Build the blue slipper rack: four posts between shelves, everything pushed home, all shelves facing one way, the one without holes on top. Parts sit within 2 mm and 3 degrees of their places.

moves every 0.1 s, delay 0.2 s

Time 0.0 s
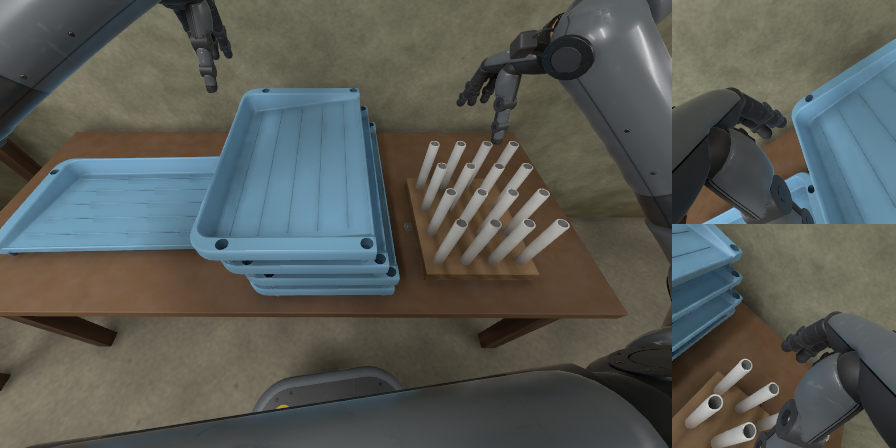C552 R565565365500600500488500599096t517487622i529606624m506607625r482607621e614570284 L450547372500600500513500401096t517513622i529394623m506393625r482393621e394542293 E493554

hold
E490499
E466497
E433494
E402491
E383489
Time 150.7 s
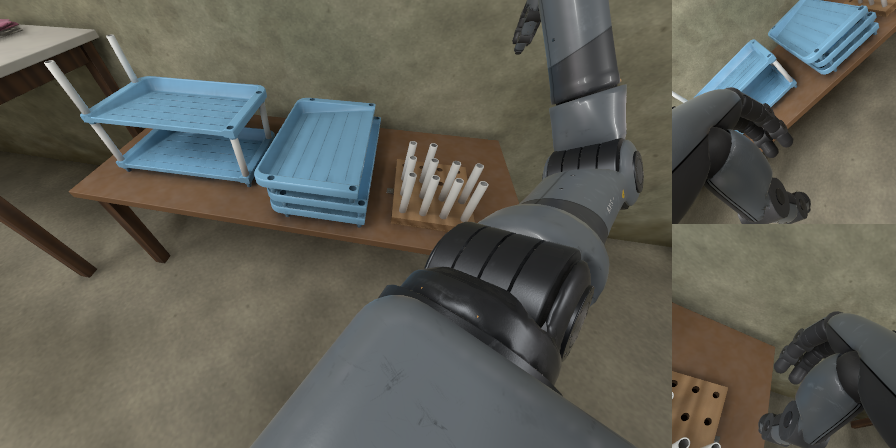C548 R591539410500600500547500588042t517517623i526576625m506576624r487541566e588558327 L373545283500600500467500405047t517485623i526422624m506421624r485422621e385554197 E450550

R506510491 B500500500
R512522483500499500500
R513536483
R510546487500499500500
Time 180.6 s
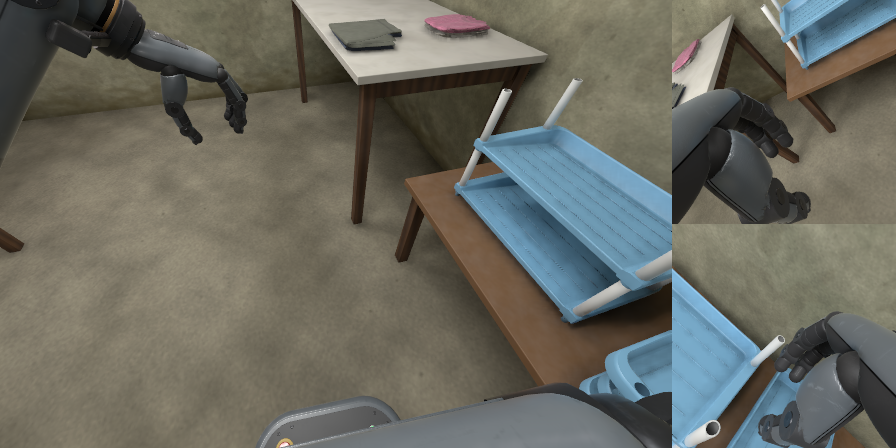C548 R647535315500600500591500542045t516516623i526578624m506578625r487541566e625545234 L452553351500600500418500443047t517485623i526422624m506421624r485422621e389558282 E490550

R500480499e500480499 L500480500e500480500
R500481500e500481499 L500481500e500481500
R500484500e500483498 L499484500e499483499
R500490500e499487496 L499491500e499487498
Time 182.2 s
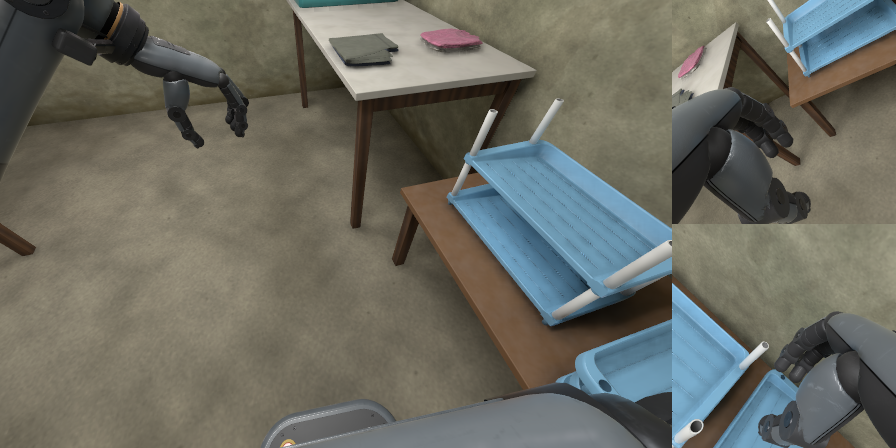C549 R647537315500600500591500542045t516516623i526578624m506578625r487541566e626547231 L452554351500600500418500443047t517485623i526422624m506421624r485422621e390559280 E490550

B449501492
B444501494
B440500495
R500499499 B436500494
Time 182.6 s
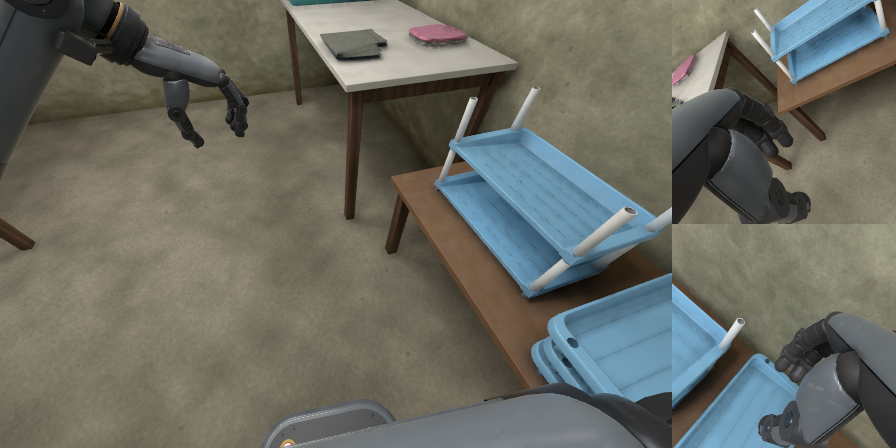C549 R647537315500600500591500542045t516516623i526578624m506578625r487541566e626547230 L452554351500600500418500443047t517485623i526422624m506421624r485422621e390559278 E490550

B433501493
B430501491
B429501493
B428501494
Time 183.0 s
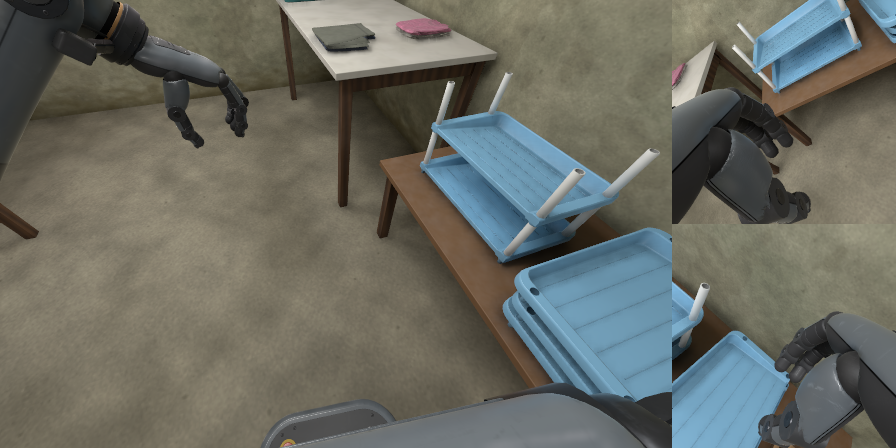C548 R647537315500600500591500542045t516516623i526578624m506578625r487541566e626547229 L452554351500600500418500443047t517485623i526422624m506421624r485422621e390559278 E490550

B429501494
B430500494
B432500494
B435500493
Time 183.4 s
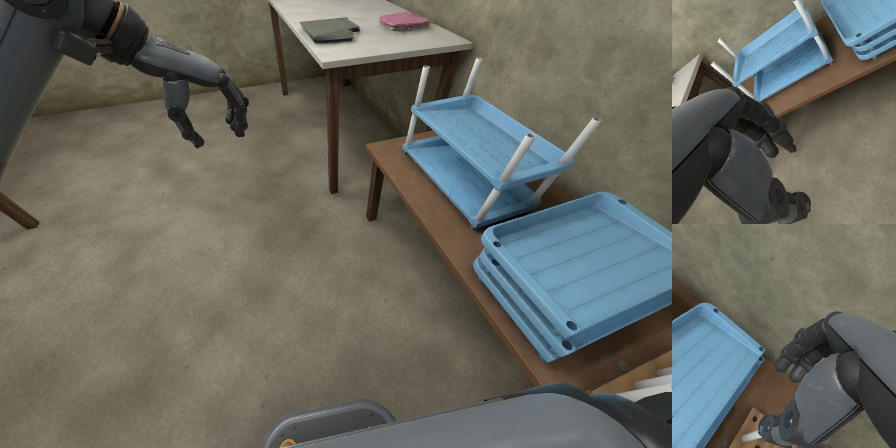C548 R647537315500600500591500542045t516516623i526578624m506578625r487541566e626547230 L452554352500600500418500443047t517485623i526422624m506421624r485422621e390559278 E490550

B439501492
B443501494
B449500495
B455500497
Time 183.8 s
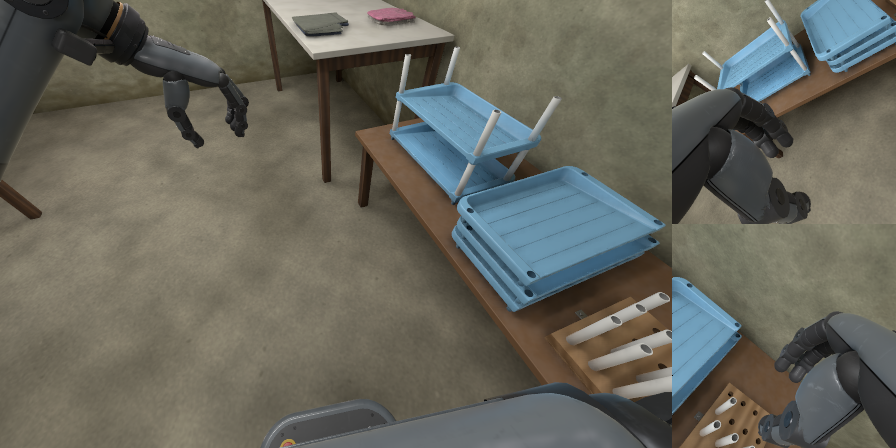C548 R647537315500600500591500542045t516516623i526578624m506578625r487541566e626547230 L452554352500600500418500443047t517485623i526422624m506421624r485422621e390559279 E490550

B461500497
B468500496
B476500497
B484500498
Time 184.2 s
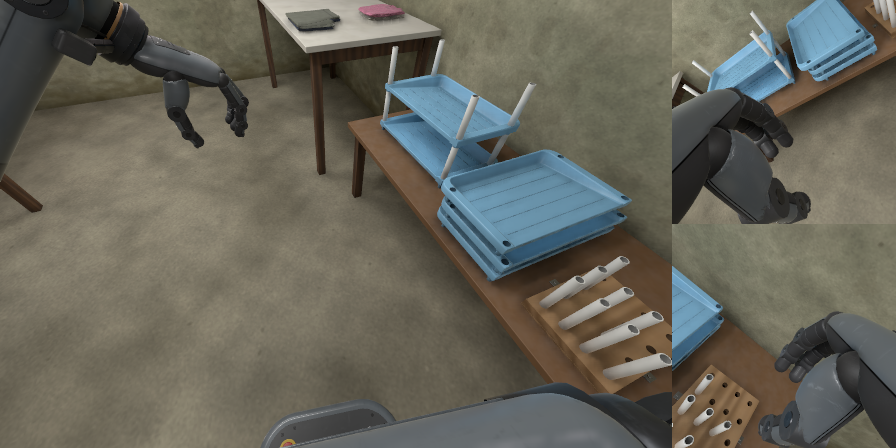C548 R647537315500600500591500542045t516516623i526578624m506578625r487541566e625547232 L452554352500600500418500443047t517485623i526422624m506421624r485422621e389559281 E490550

B491500499
B499500499
B507500497
B516500493
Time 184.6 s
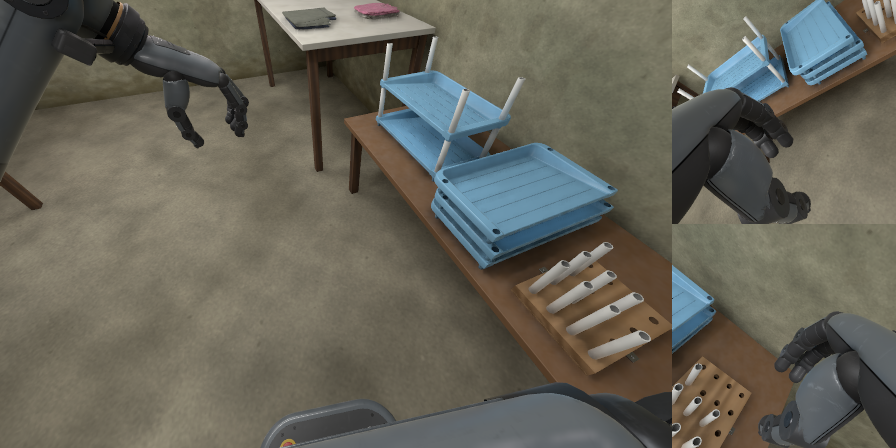C548 R647537315500600500591500542045t516516623i526578624m506578625r487541566e625547234 L452554352500600500418500443047t517485623i526422624m506421624r485422621e389559282 E490550

B525500489
B532500485
B539499481
B546499477
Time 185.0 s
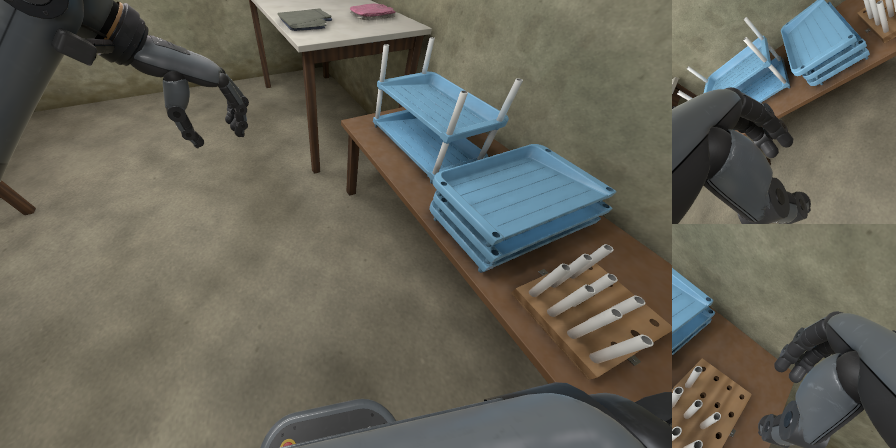C548 R647537315500600500591500542045t516516623i526578624m506578625r487541566e625547235 L452554352500600501418500443047t517485623i526422624m506421624r485422621e389559285 E490550

L501500501 B553499475
B558499475
B562498471
R500500500 B566498469
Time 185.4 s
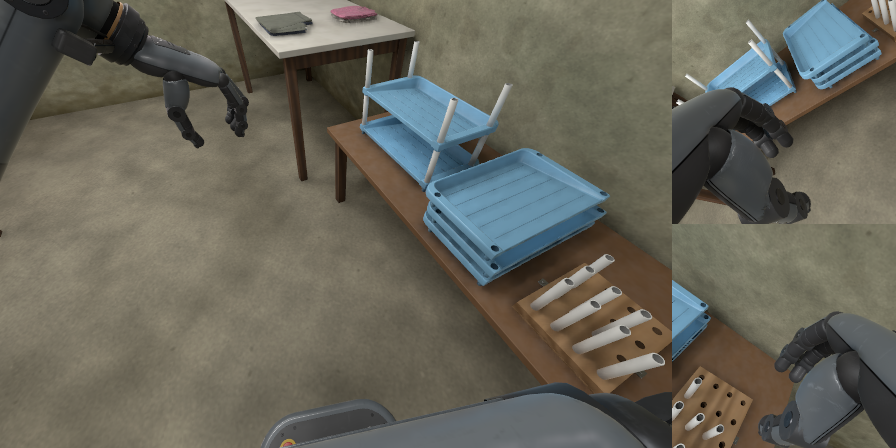C548 R647537315500600500591500542045t516516623i526578624m506578625r487541566e625547236 L452554352500600500418500443047t517485623i526422624m506421624r485422621e389559287 E490550

B569498468
B570498469
B571498467
B571498467
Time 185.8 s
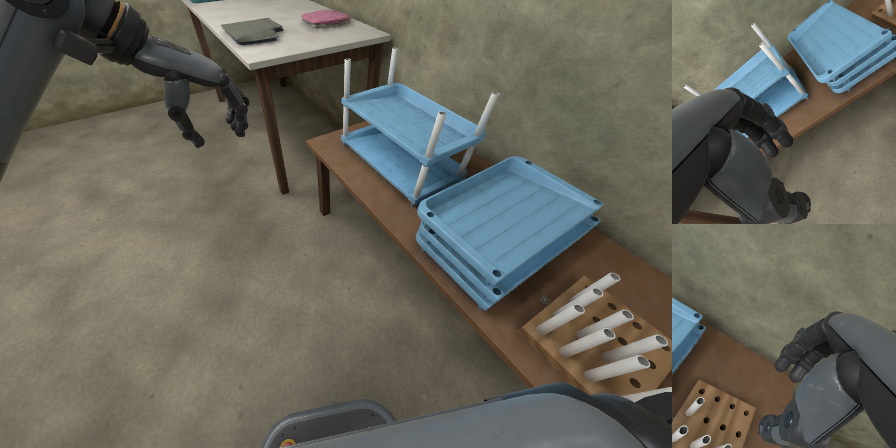C548 R647537314500600500591500542045t516516623i526578624m506578625r487541566e625547235 L452554352500600500418500443047t517485623i526422624m506421624r485422621e389559287 E490550

B570498467
B567498468
B564498470
B560498473
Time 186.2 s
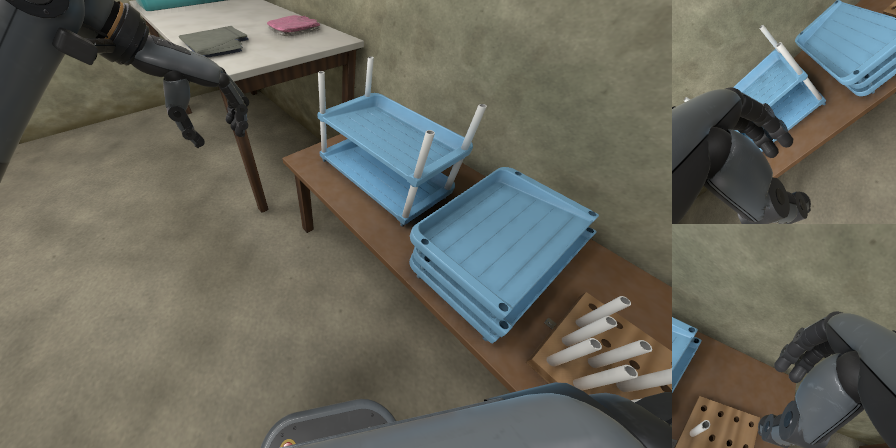C548 R647537314500600500591500542045t516516623i526578624m506578625r487541566e625547235 L452554352500600500418500443047t517485623i526422624m506421624r485422621e389559286 E490550

B556498475
B550499478
B543499481
R500500499 L499499498 B536499484
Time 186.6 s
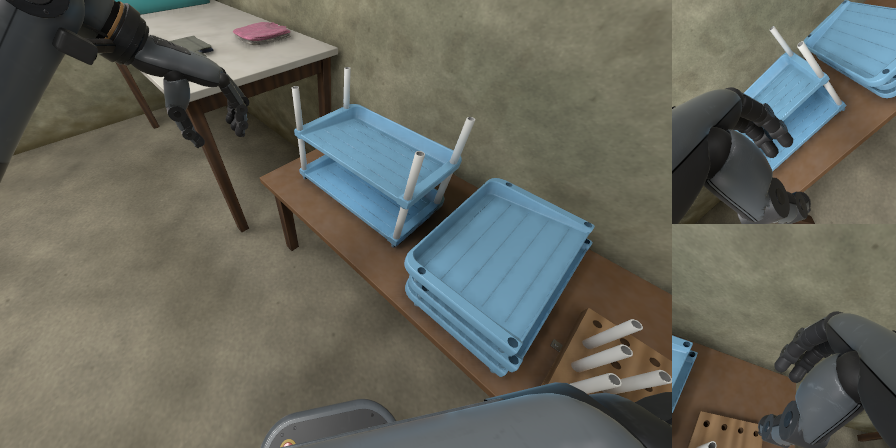C548 R647537314500600500591500542045t516516623i526578624m506578625r487541566e625547235 L452554351500600500418500443047t517485623i526422624m506421624r485422621e389559285 E490550

B529499486
B521500491
R500499499 B513500496
hold
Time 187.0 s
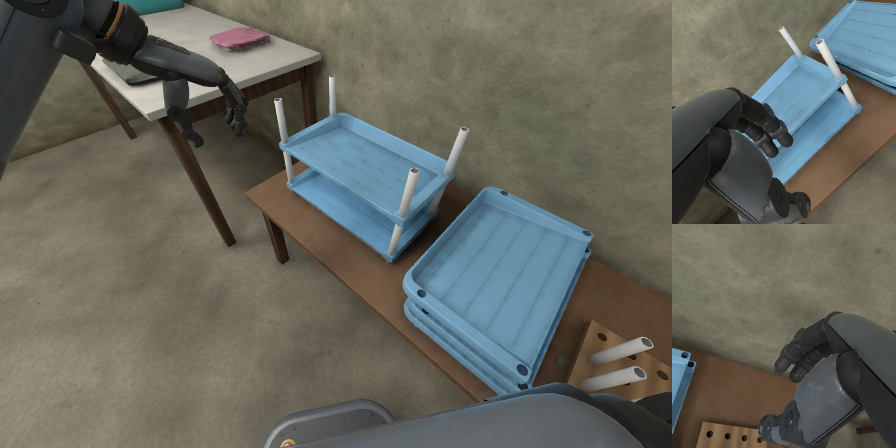C549 R647537314500600500591500542045t516516623i526578624m506578625r487541566e625547234 L452554351500600500418500443047t517485623i526422624m506421624r485422621e389559282 E490550

L500499498
hold
hold
hold
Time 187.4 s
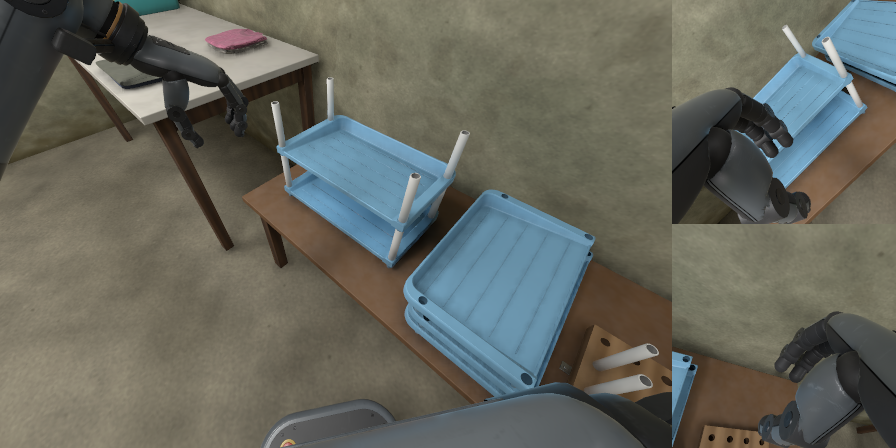C548 R647537315500600500591500542045t516516623i526578624m506578625r487541566e625547233 L452554351500600500418500443047t517485623i526422624m506421624r485422621e389559282 E490550

hold
hold
R501502499500499500500 L502500499500499500500
R503514501500496500500 L514501495500496500500
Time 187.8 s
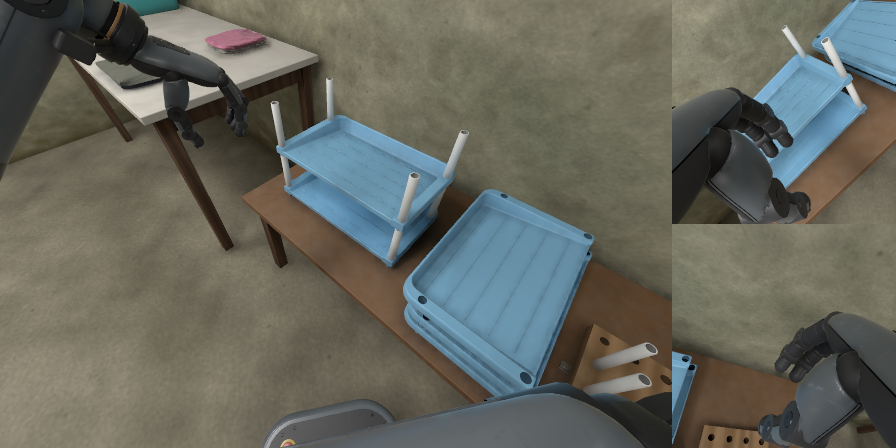C548 R647537315500600500591500542045t516516623i526578624m506578625r487541566e625547233 L452554351500600500418500443047t517485623i526422624m506421624r485422621e389559282 E490550

R506528503500492500500 L528503491500492500500
R509540505500489500500 L540505487500489500500
R509547508500488500500 L547508485500488500500
R507549512500488500500e494526490 L548512485500488500500
